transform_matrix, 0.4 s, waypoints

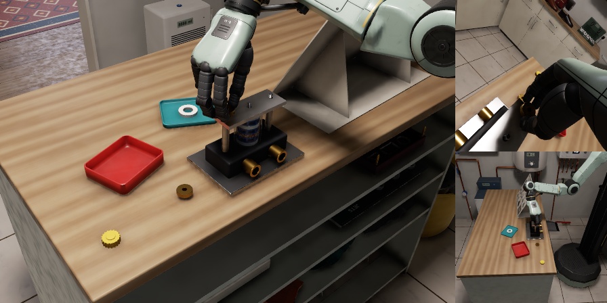R 632 82 150, 0 0 -100, -1 100 0, 24, tips 18 34 148, 31 77 150, 8 76 150, -14 52 67. Camera 208 685 628, 45 -64 -62, -81 -58 2
matrix: -1.000 -0.006 -0.004 0.632 -0.005 1.000 -0.004 0.082 0.004 -0.004 -1.000 0.150; gripper: 0.024; thumb: 0.018 0.034 0.148; index: 0.031 0.077 0.150; middle: 0.008 0.076 0.150; ring: -0.014 0.052 0.067

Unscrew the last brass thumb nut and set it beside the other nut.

matrix: -0.797 0.604 -0.006 0.632 0.604 0.797 -0.007 0.082 0.001 -0.009 -1.000 0.150; gripper: 0.029; thumb: 0.019 0.032 0.148; index: 0.031 0.080 0.150; middle: 0.008 0.079 0.150
